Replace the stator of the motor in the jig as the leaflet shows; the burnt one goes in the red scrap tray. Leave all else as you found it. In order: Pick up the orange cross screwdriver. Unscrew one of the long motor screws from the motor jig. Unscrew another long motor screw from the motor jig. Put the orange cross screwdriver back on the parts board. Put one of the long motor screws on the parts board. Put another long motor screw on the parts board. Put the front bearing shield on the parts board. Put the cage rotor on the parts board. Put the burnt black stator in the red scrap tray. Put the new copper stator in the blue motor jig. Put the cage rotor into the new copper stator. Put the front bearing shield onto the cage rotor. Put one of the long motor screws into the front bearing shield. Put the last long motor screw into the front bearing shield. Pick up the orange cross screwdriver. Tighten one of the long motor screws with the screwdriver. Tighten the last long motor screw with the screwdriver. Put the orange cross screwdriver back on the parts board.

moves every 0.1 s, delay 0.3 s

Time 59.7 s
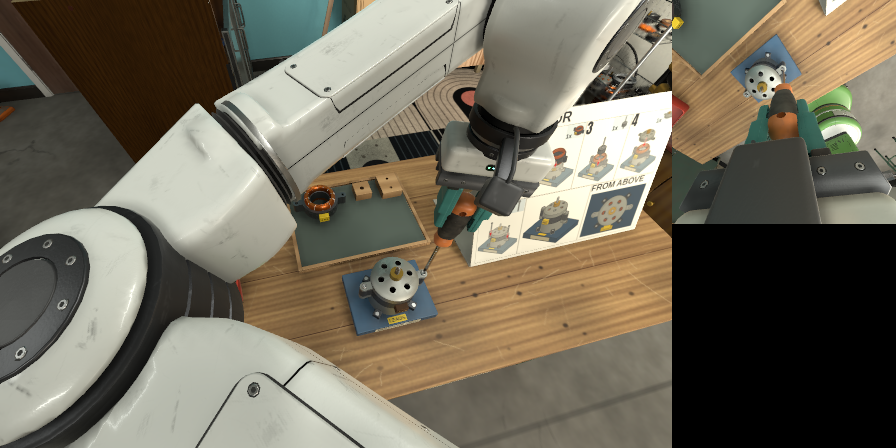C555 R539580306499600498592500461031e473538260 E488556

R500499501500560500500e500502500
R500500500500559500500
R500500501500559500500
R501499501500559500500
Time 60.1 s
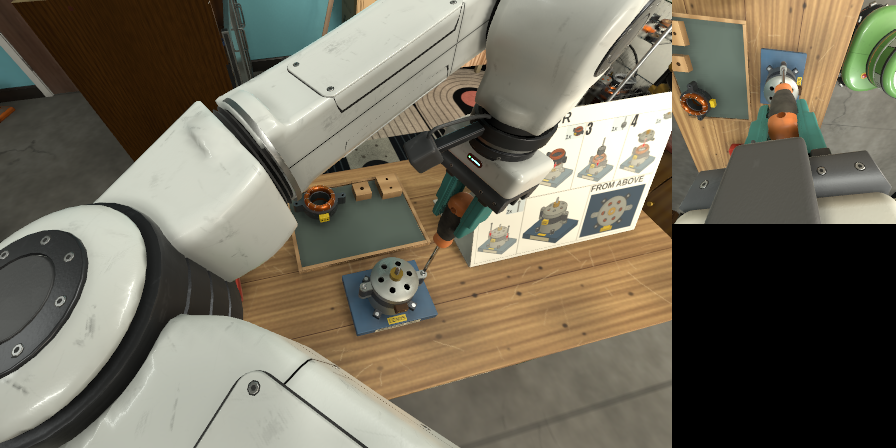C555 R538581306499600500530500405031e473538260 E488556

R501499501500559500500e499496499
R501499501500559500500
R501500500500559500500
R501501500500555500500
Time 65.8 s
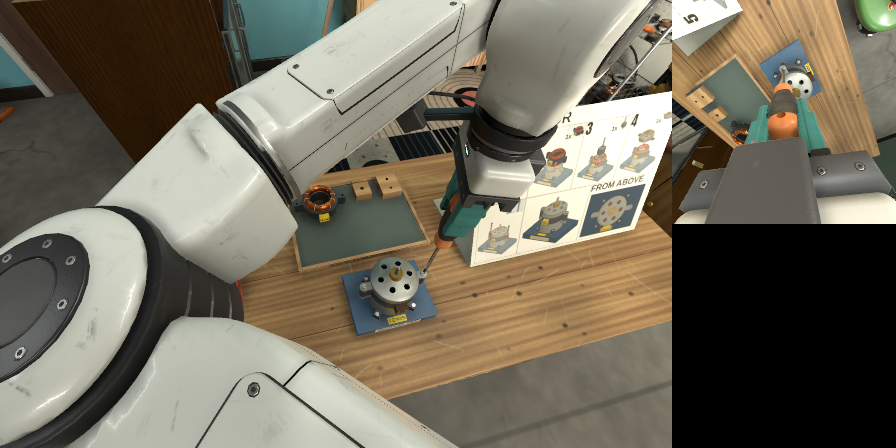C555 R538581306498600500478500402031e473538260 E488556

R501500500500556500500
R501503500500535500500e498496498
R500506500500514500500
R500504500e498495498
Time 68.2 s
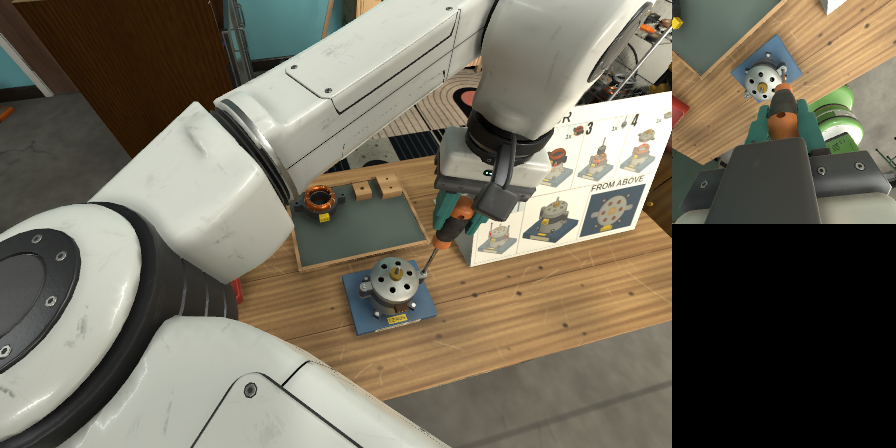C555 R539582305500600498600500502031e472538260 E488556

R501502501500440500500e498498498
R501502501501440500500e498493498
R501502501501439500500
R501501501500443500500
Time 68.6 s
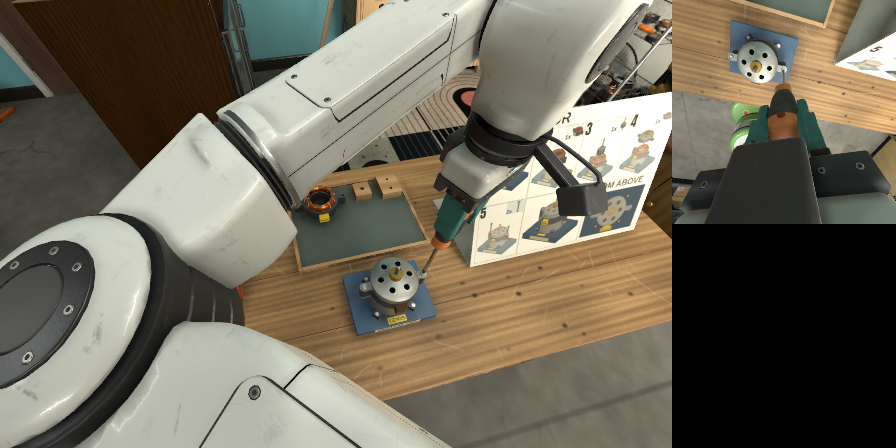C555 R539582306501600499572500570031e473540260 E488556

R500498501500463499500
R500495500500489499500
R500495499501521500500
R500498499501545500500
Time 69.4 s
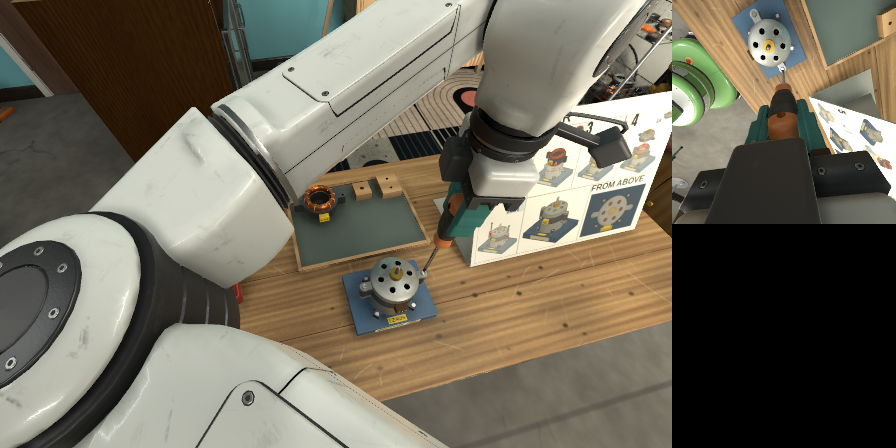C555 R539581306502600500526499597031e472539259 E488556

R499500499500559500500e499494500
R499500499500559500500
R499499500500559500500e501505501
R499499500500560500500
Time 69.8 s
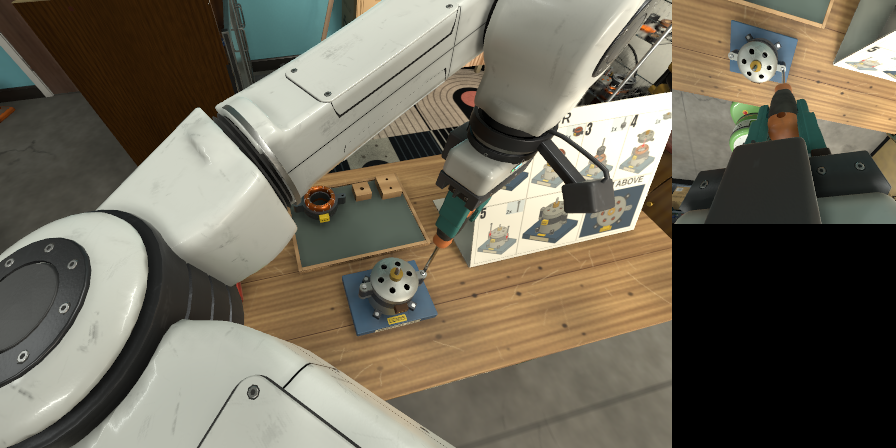C555 R539581305501600499585500553031e473539260 E488556

R498500500500560500500
R499500500500559501500e498495500
R499499501501559500500
R499499501500559500500
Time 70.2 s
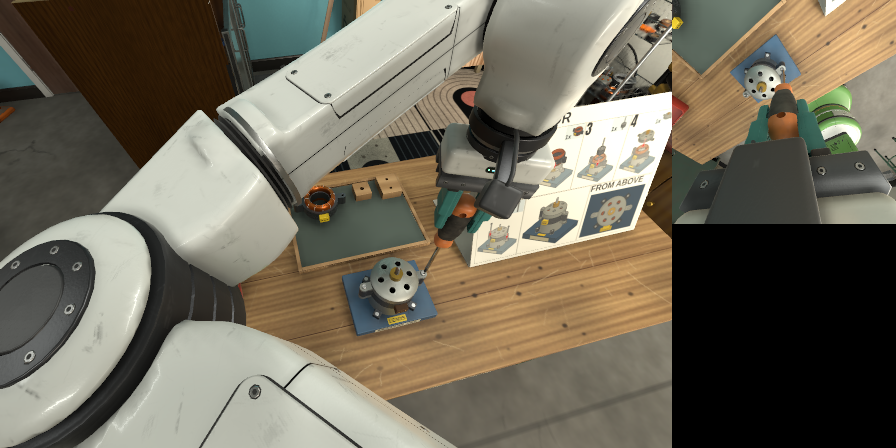C555 R539581305500600498592499461031e473540260 E488556

R499499501500559500500
R500500501500559500500
R501499501501559500500
R501499501501559500500
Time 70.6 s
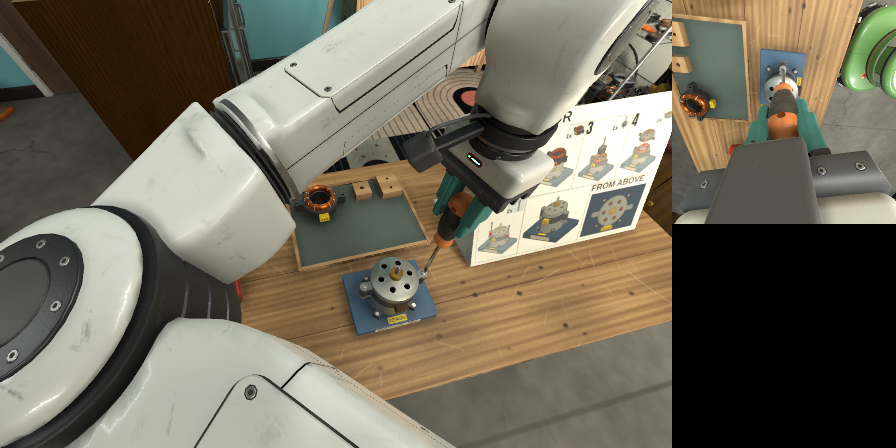C555 R538580306499600499541500409031e472538260 E488556

R501499501500559500500
R500500501500559500500e500498499
R501500501500560500500
R501500501500556500500
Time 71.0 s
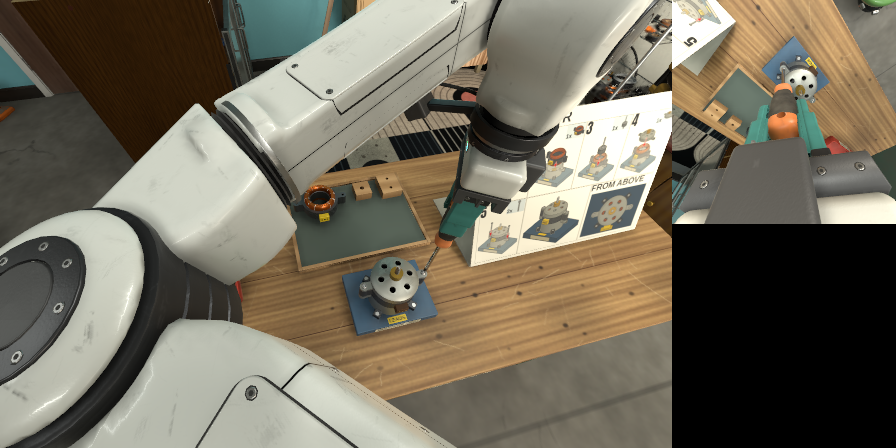C555 R538580306499600501458501409031e472538260 E488556

R501503500500536500500
R500505500
R500504500
hold
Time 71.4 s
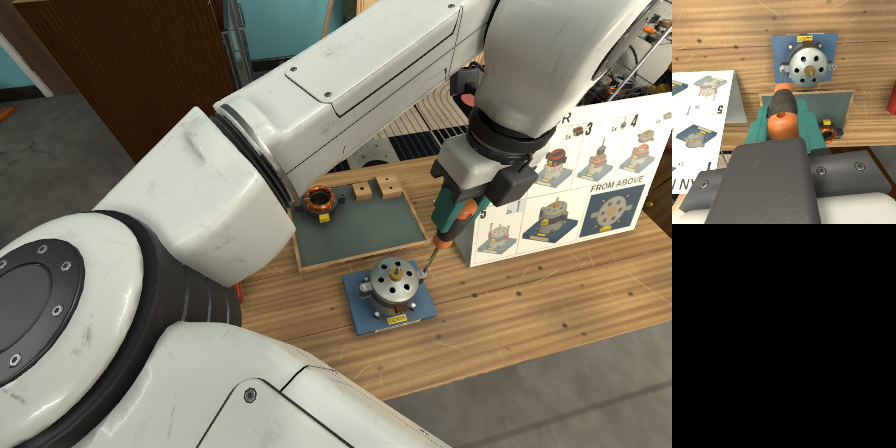C555 R539581307500600502404500471031e472538260 E488556

hold
R500502500500476500500e501499501
R499502499500452500500
R499502499500441500500e500501500
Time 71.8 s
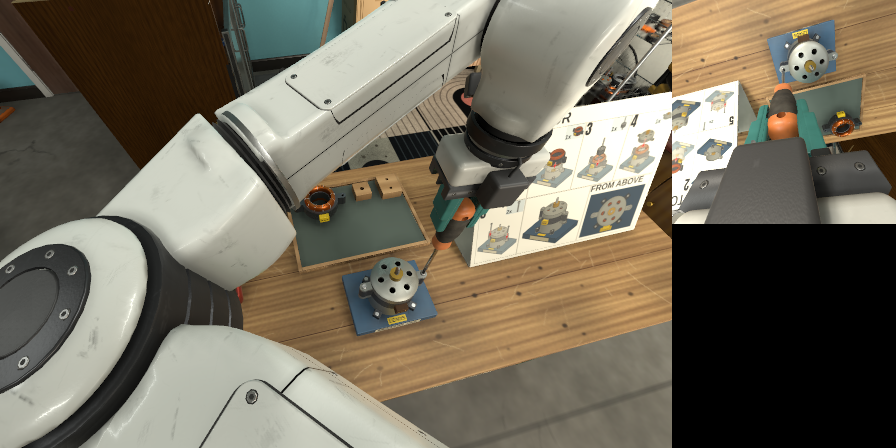C555 R539582307500600502401500483031e472539259 E488556

R499502499500441500500e498495499
R500502499500440500500
R500502498500440500500
R500502498500440500500e502504501
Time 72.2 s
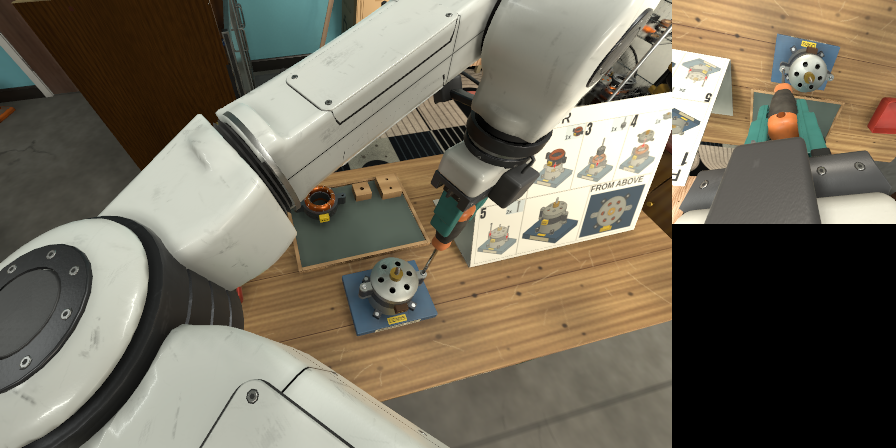C555 R538582307499600501424500435031e472539259 E488556

R500502498500440500500
R501502499500439500500e501501501
R501502499500439500500e498495499
R501502499500440499500
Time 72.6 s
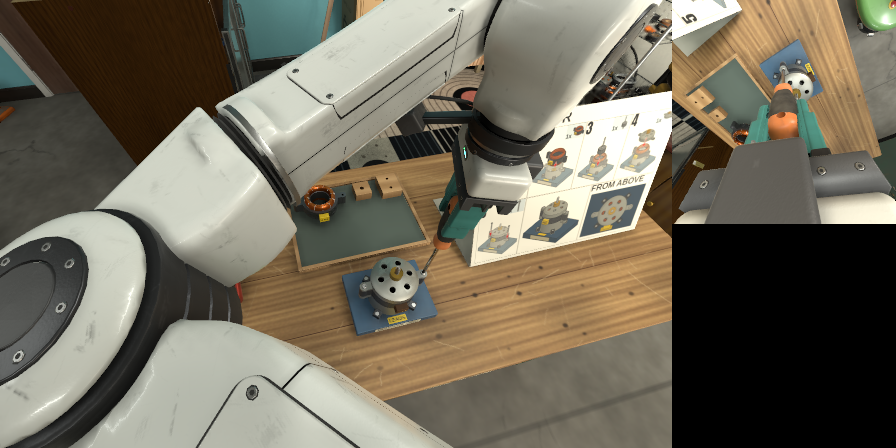C555 R538582306498600500499500400031e472539260 E488556

R501502499500440499500e499503498
R502502499500440500500
R502502500500440500500
R502502500500440500500e499499499
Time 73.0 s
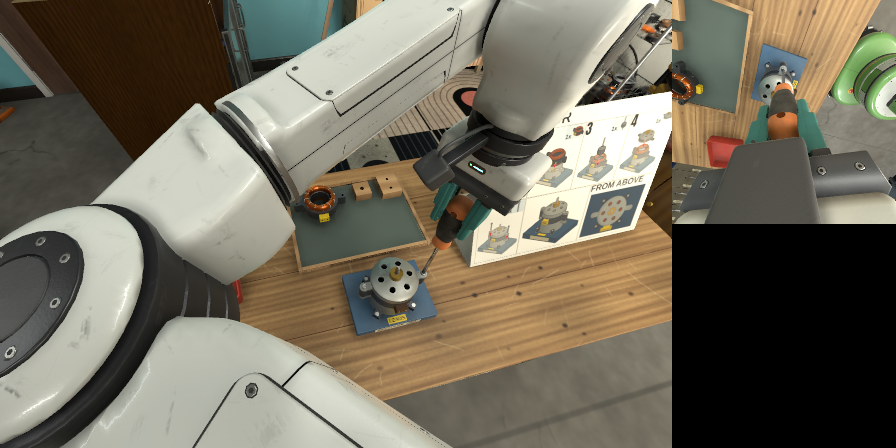C555 R538582305499600499581500442031e472538260 E488556

R502502500500439499500e499496498
R502502500500439499500
R502502501500440500500e499501499
R502502501500440500500
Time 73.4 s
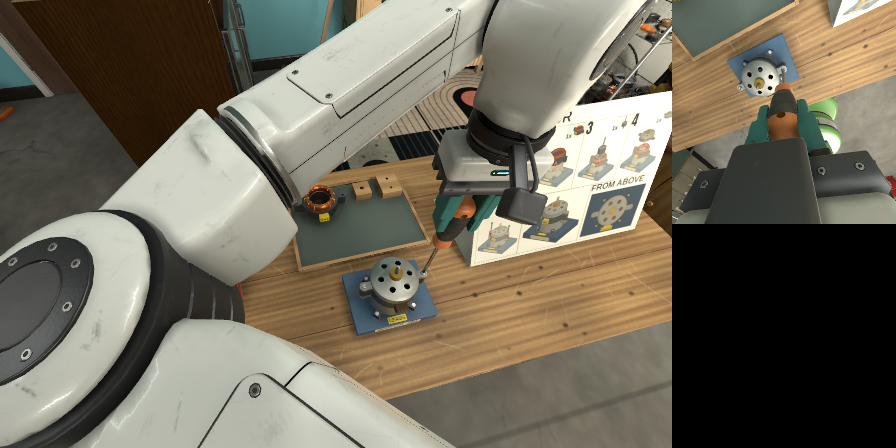C555 R539581305500600498599500513031e472538260 E488556

R501502501500440500500
R501502501501440499500e499505497
R500501501500444499500
R500499501500463500500
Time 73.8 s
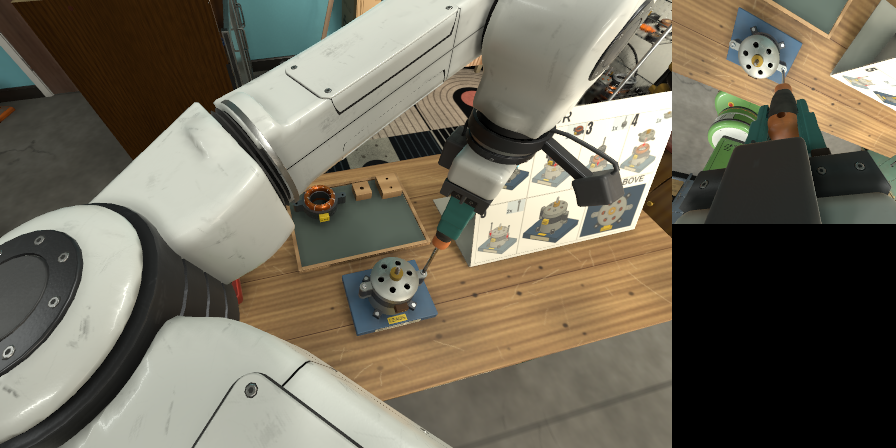C555 R539581306501600499555500584031e472537260 E488556

R500496500500489500500
R501495499501520500500
R500497499501545500500e500496500
R500499499500557500500
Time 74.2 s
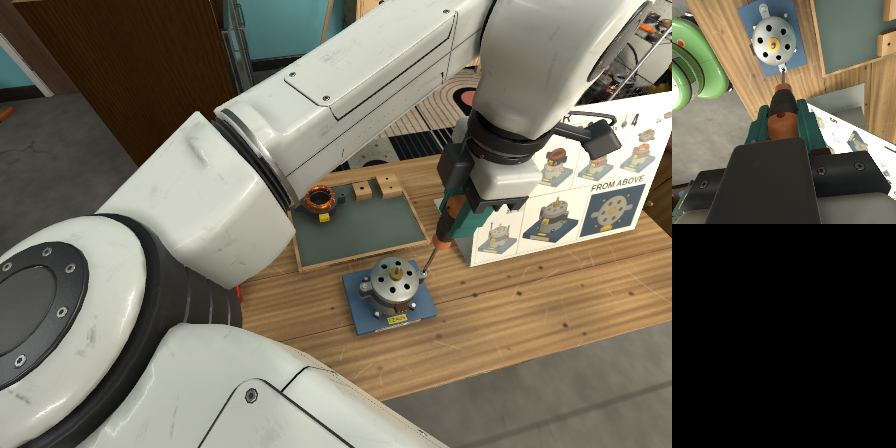C555 R539582306502600500486500599031e472539259 E488556

R499499499499559500500
R500499499500559500500
R500500499500559500500
R499500498500559500500
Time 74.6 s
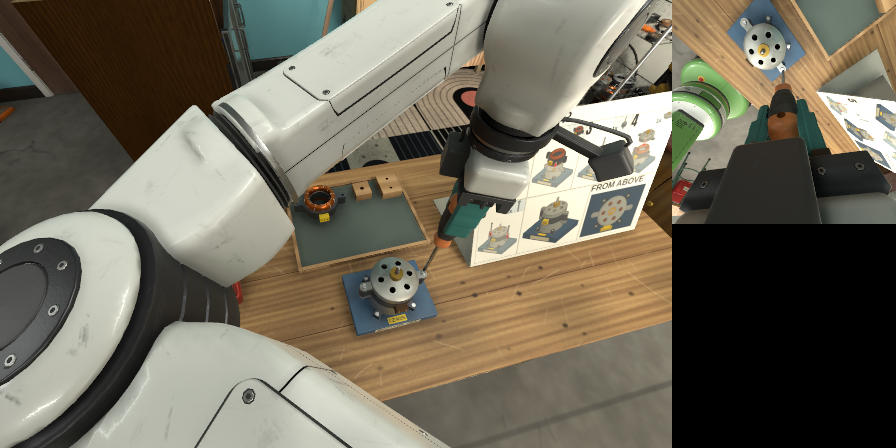C555 R539581306502600500536499593031e472538259 E488556

R498500499500559501500
R498499499500559501500
R499499500500559500500e499495500
R499499501500559500500
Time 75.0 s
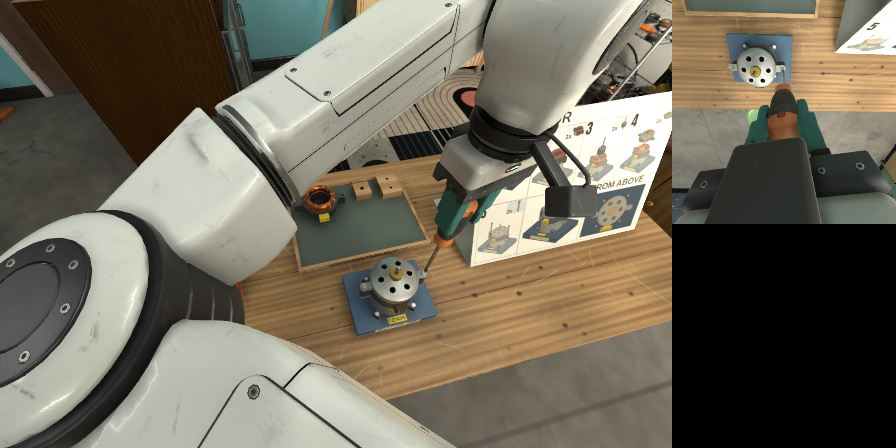C555 R539581305501600498597499524031e473539260 E488556

R499500501500559500500
R499500501500560500500
R499499501500560500500
R500499501501559500500
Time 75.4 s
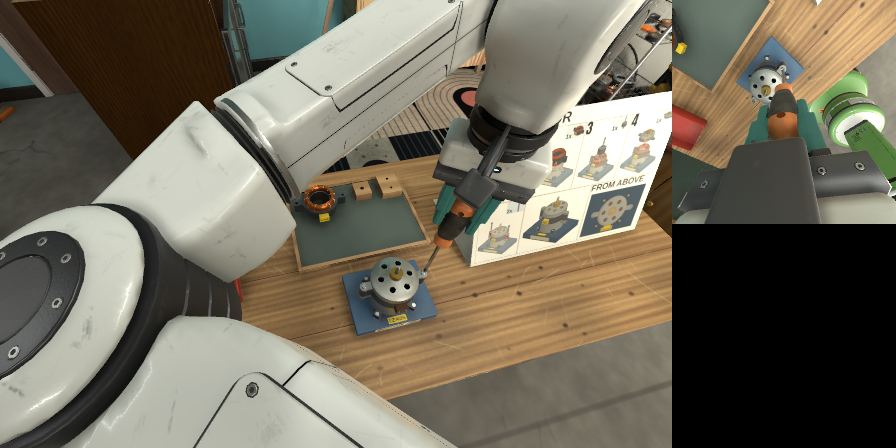C555 R538580305499600498587500451031e473538260 E488556

R500499501501559500500
R500500501500559500500
R500500501500559500500e500498499
R501500501500559500500
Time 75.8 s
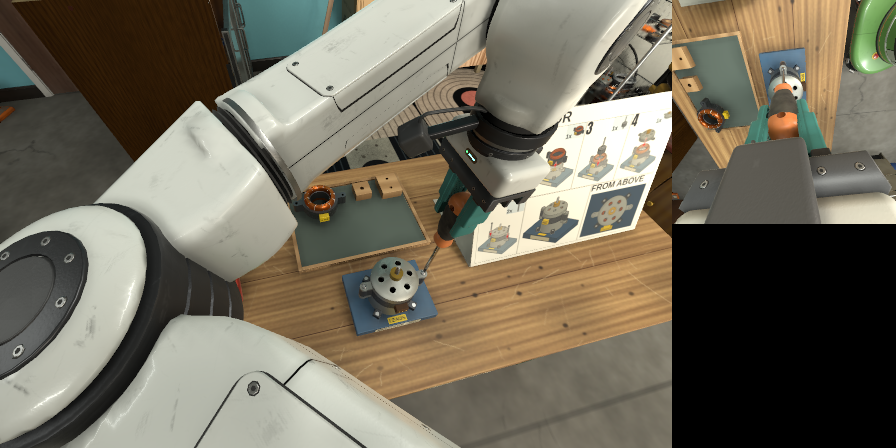C555 R538580306498600500510500400031e472538260 E488556

R501499501500559500500e499502499
R501500501500559500500
R501500500500556500500
R501502500500536500500e498498498
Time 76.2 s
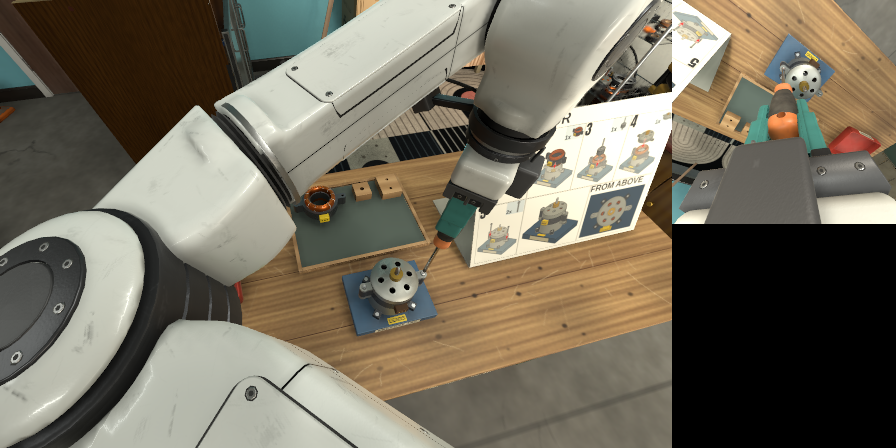C555 R538581306499600501439500420031e472538260 E488556

R501505500500514500500e499495499
R500504500e499496499
Re498499498
hold
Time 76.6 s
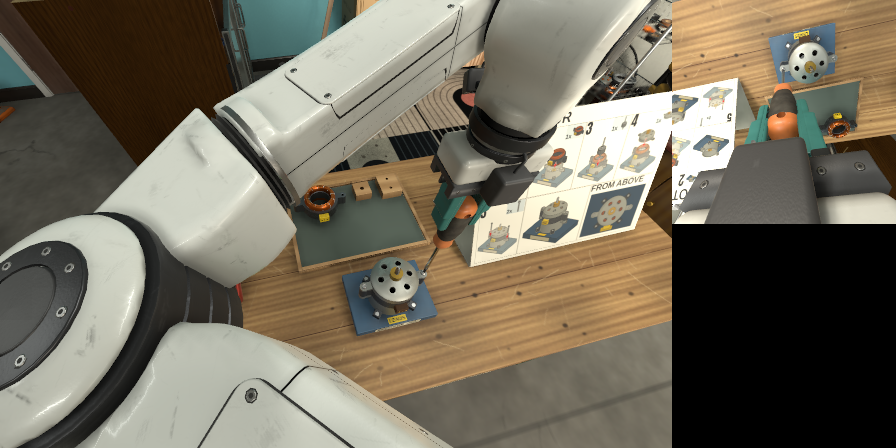C555 R539581307500600502402500481031e472539259 E488556

hold
hold
R500502500500476500500
R499502499500452500500
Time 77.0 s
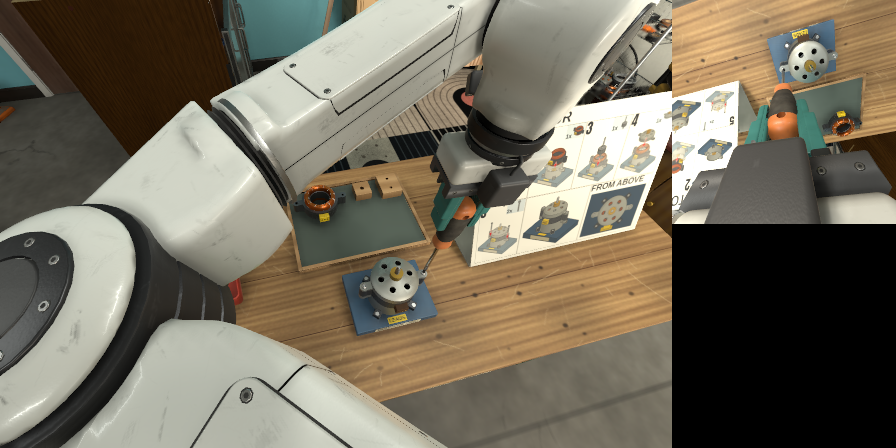C555 R539581307500600502401500483031e472537259 E488556

R499502499500441500500e502504501
R499502499500440500500
R499502499500440500500e500503500
R500502498500440500500e501500501
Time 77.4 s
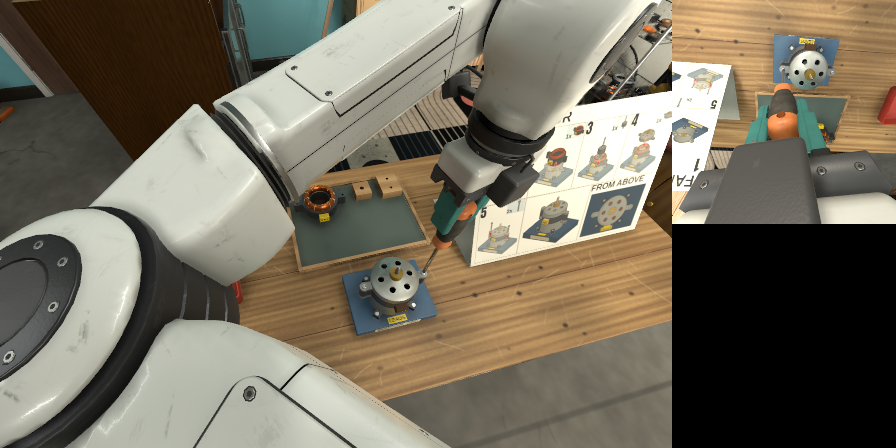C555 R538582307499600501424500435031e472538259 E488556

R500502498500439500500e500497500
R500502498500439500500
R500502498500440499500e500503499
R501502499500440499500
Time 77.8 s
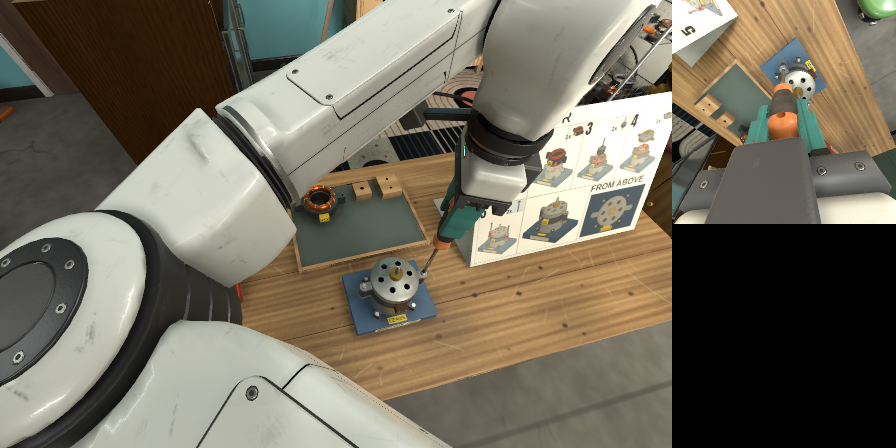C555 R538582306498600500488500401031e472539260 E488556

R502502499500439500500
R502502499500439500500e501498501
R502502499500440499500e499495498
R502502499500440499500
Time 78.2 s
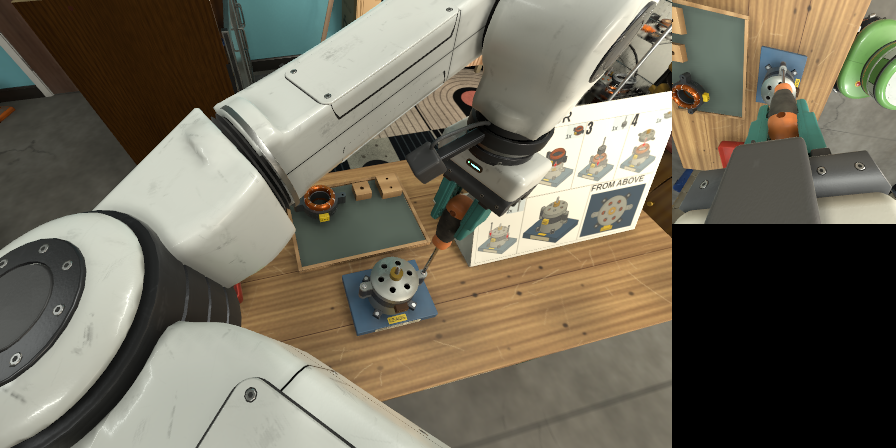C555 R538581305499600499567500426031e472538260 E488556

R502502500500440499500e500502499
R502502500500440499500
R502502501500439499500
R502502501500439499500e502506500
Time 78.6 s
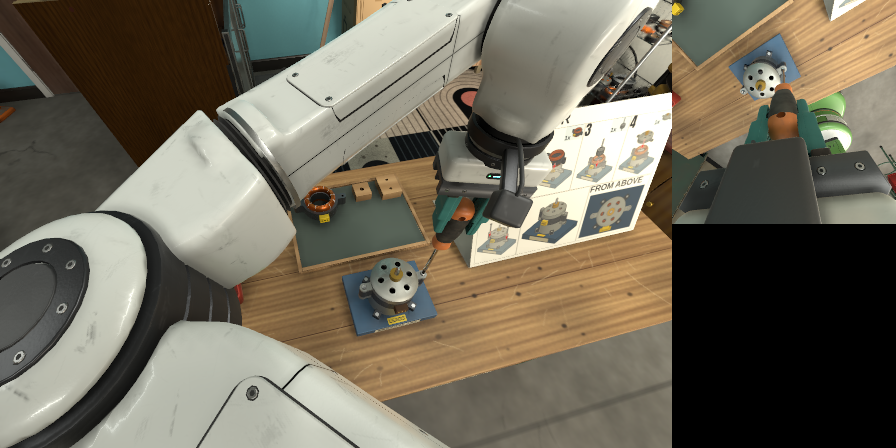C555 R539582305500600499600500502031e472538260 E488556

R502502501500440499500e500497499
R501502501500440499500e499496498
R501502502500440499500
R501502502500443499500
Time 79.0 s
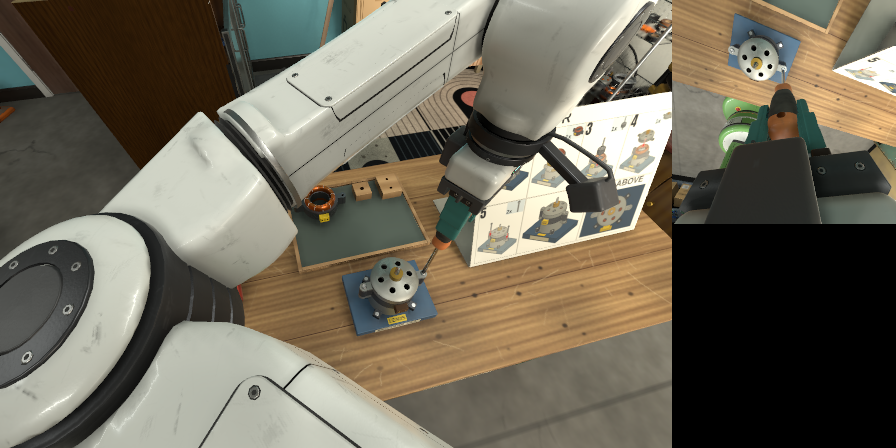C555 R539582306501600499563500577031e473539260 E488556

R501499501500463500500
R501496500501489500500
R500495499501521499500
R500497499500545499500
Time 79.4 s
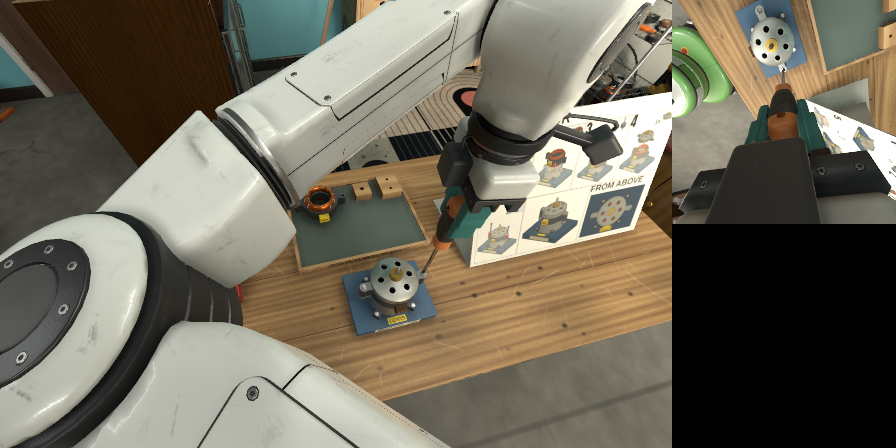C555 R540582306501600500489500599031e472539260 E488556

R500499498500556500500
R500499498500559501500
R499499498500559501500
R498500499500559500500e501497501
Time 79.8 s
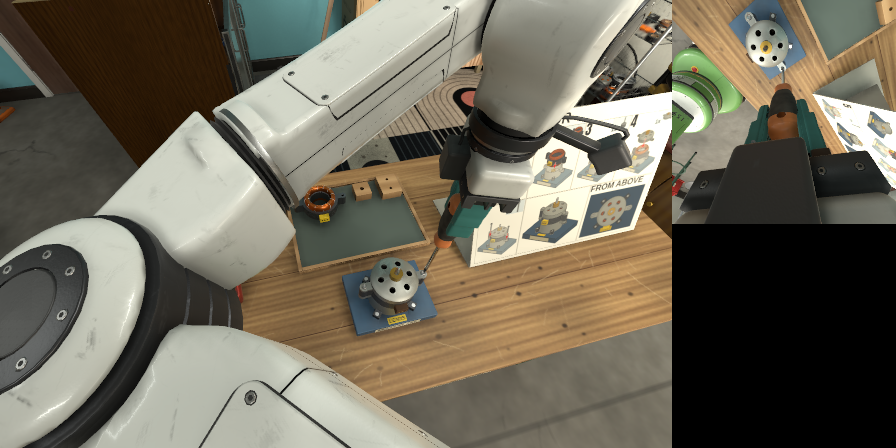C555 R540581306502600500536500593031e472539259 E488556

R498500499500559500500
R498499500500559500500e498495499
R499499500500559500500e501502501
R499500500500559500500
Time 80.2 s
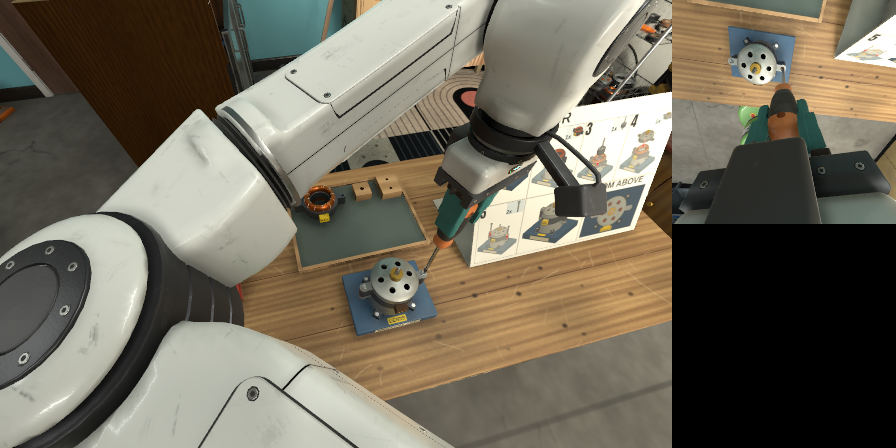C555 R539581305501600499590500544031e473539260 E488556

R499500500500559500500
R499499501501560501500
R499499501501560501500e499495500
R499500501500559500500
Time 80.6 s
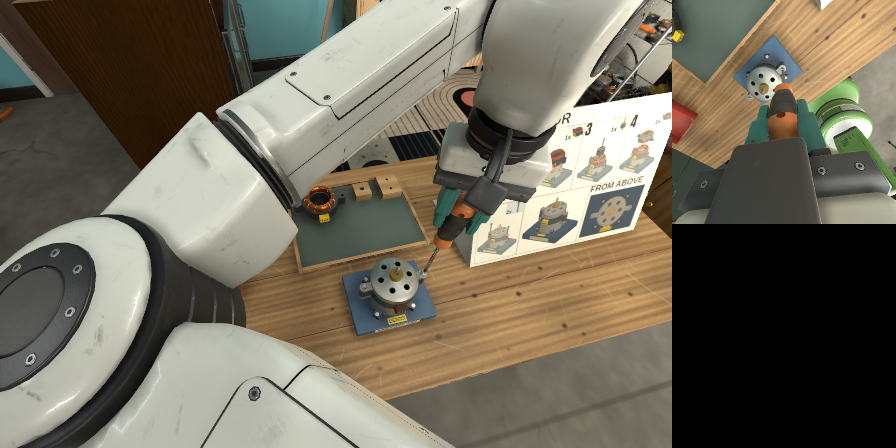C555 R539581305500600498592499461031e473540260 E488556

R499500501500559500500
R500499501500559500500
R501499501500559500500
R501499501500559500500
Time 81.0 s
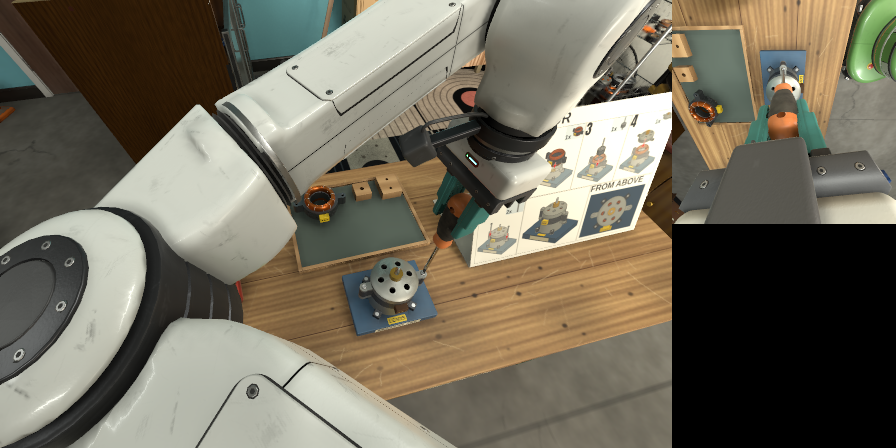C555 R538581306499600500531500405031e473538260 E488556

R501500502500559500500
R501500501500559500500
R501500501500559500500
R501500500500556500500e499497499
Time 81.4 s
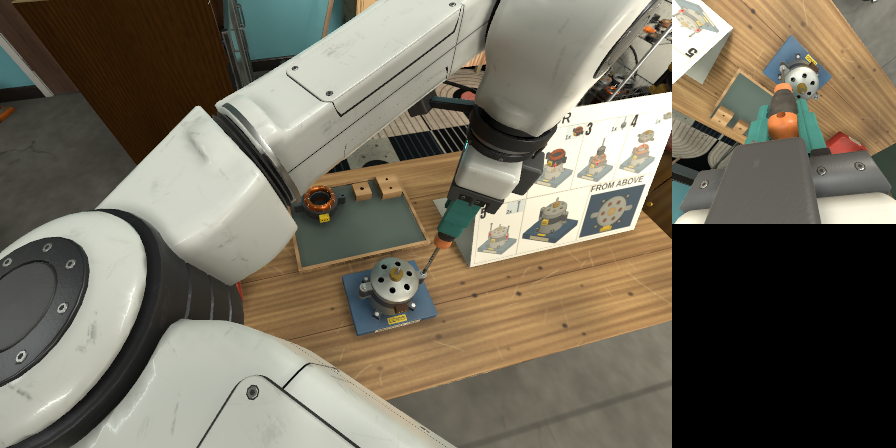C555 R538581306499600501439500420031e473539260 E488556

R501502500500536500500
R501505500500514500500
R500504500
R500502500
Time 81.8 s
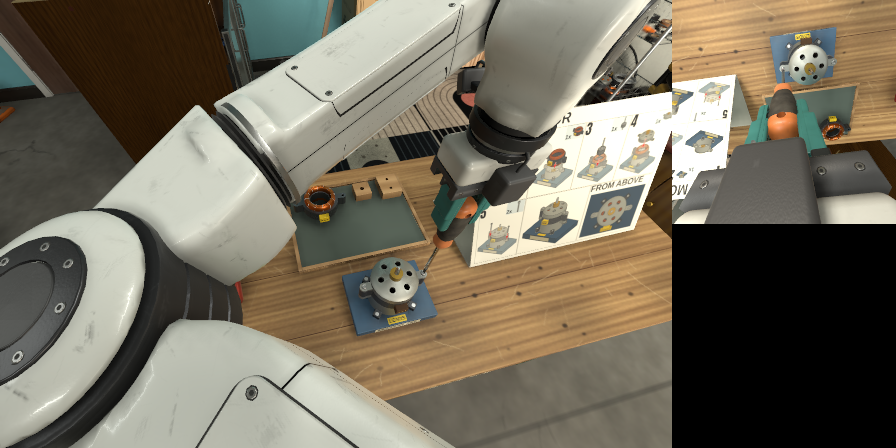C555 R539581307499600501402500481031e472538260 E488556

hold
hold
R500502500500477500500
R499502499500453500500
R499502499500442500500e499500499
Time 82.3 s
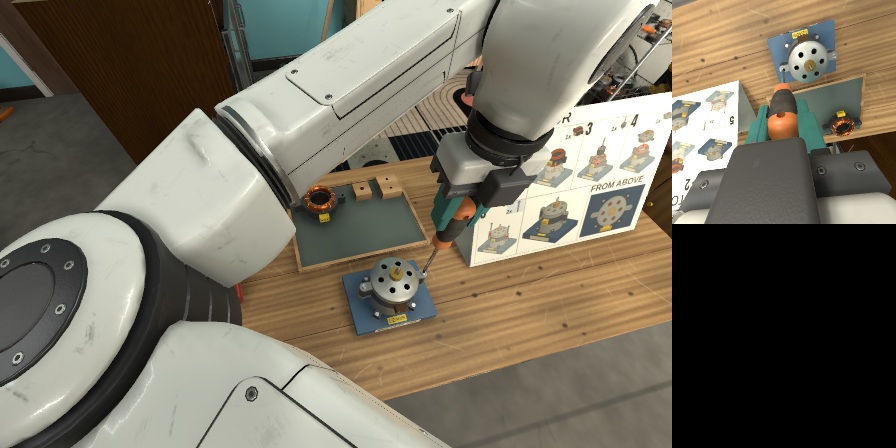C555 R539582307500600502401500483031e472538260 E488556

R499502499500442500500e497493498
R499502499500442500500
R500502498500441500500
R500502498500441500500e502504501
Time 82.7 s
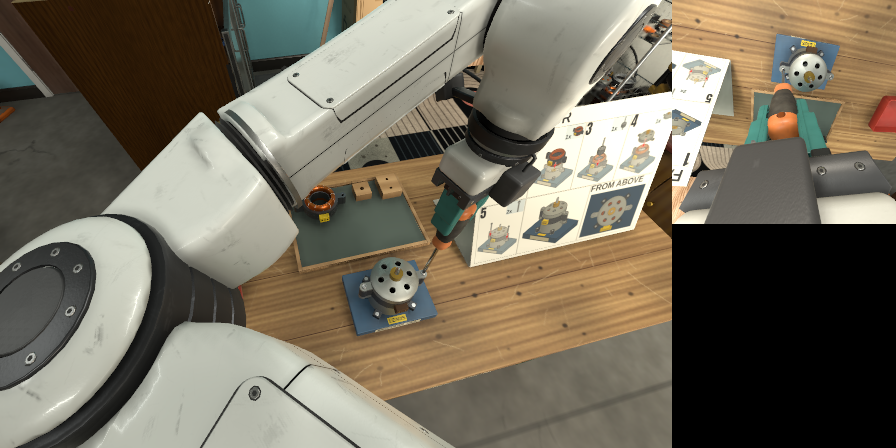C555 R538582307499600501430500429031e472538260 E488556

R501502498500441500500
R501502499500441499500e501504500
R501502499500441499500e499497499
R501502499500441499500
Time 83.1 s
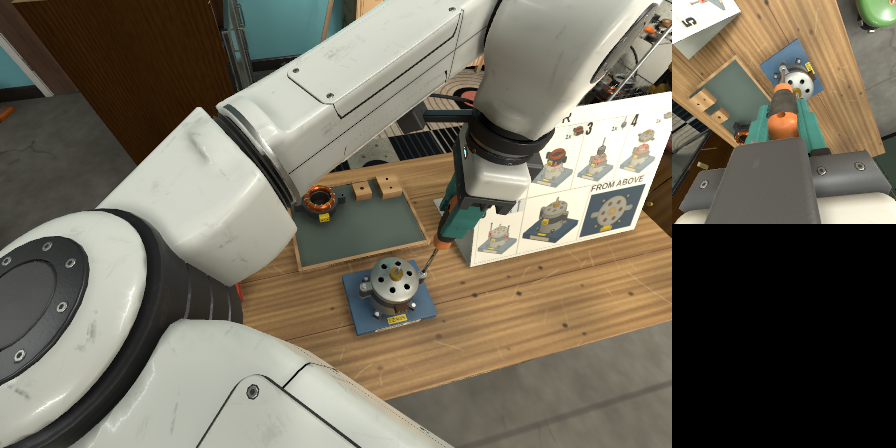C555 R538582306498600500495500400031e472539260 E488556

R501502499500441500500e499499499
R502502499500442500500
R502502499500442500500
R502502500500441500500
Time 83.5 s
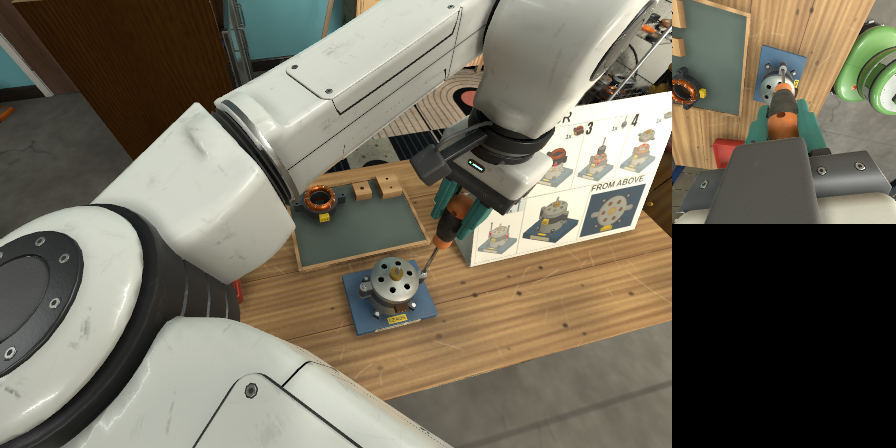C555 R538581306499600499571500430031e472538260 E488556

R502502500500441499500e499498498
R501502501500441499500
R501502501500445499500e498498497
R501502501500465500500
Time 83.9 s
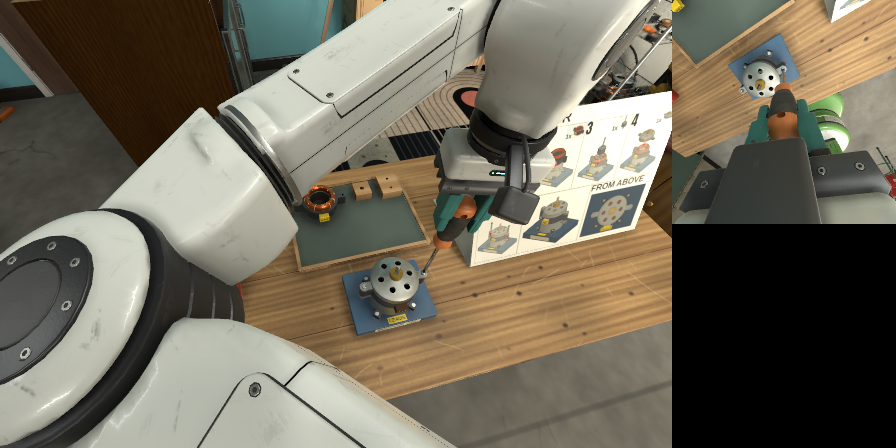C555 R539581305500600498599500515031e473538260 E488556

R501502500500486500500
hold
hold
R500492499500502500500e501504501
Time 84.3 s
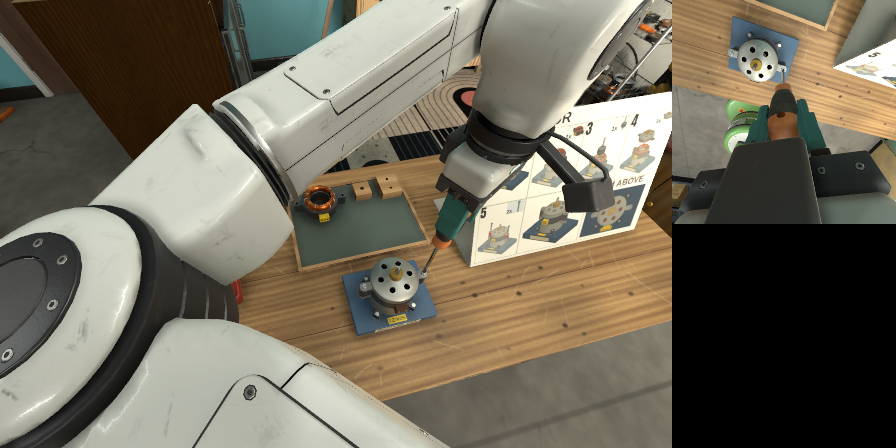C555 R539582306501600499572500570031e472537260 E488556

R499484497500506500500
R497484494501517500500e500503498
R494490491501529500500e498505494
R492494487500541500500e494503489
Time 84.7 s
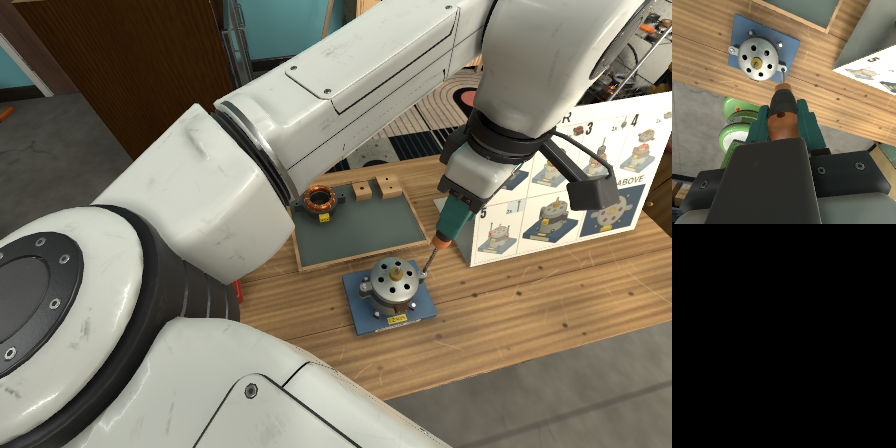C555 R539581305501600499572500569031e472538260 E488556

R490494484500550500500e492498485
R488493483500555501500
R488494483500556501500
R489495484500556500500
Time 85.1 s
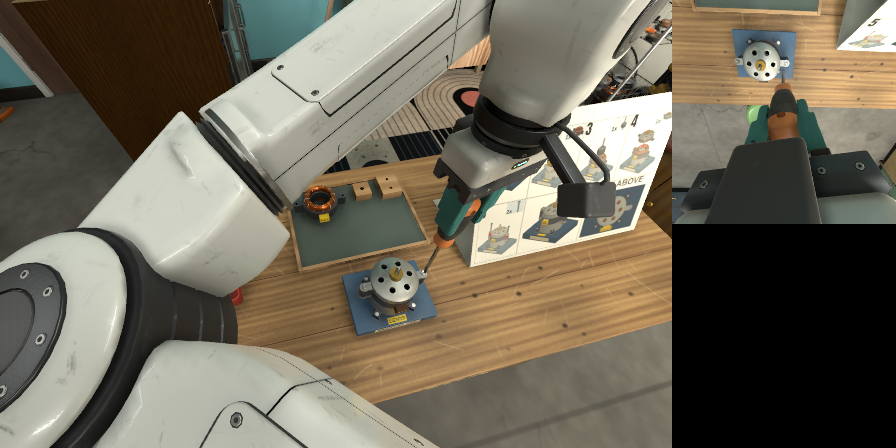C555 R537575301501600499596499528031e470539255 E488556

R489496486500557500500e493500483
R488497490500557500500e494500485
R487499493500556500500e495501485
R486500496500556500500
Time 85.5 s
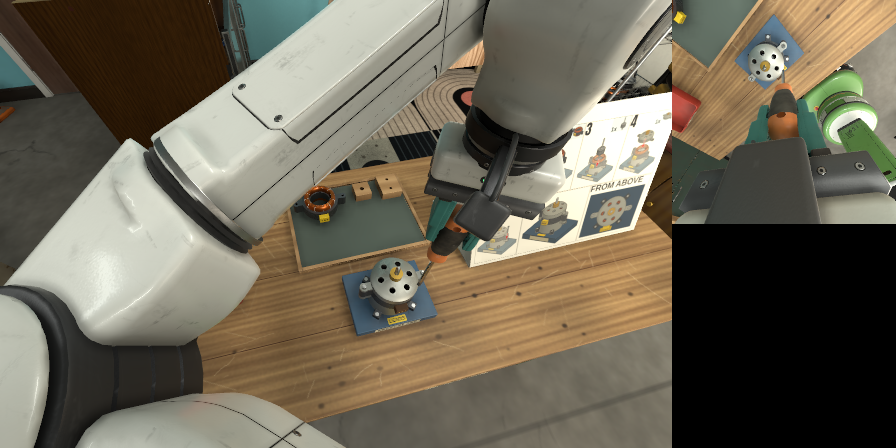C555 R532574294500600499586500450031e467540248 E488556

R486501499500557501500e496499487
R486503503500557501500e495496488
R486504505500556500500e496497489
R485505508500556499500e498502491
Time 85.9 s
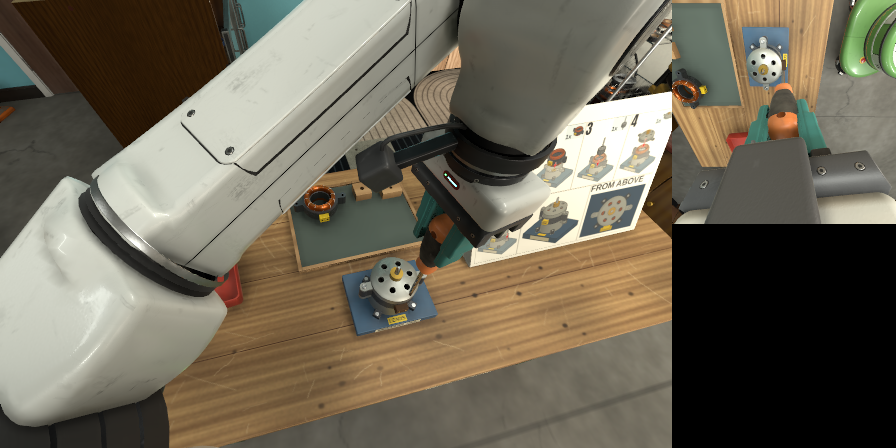C555 R526573292500600500522500403031e465540242 E488556

R485505511501557500500e498503492
R484507512501557500500e499503493
R485507512501555500500e499503494
R486506510501550500500e499502494
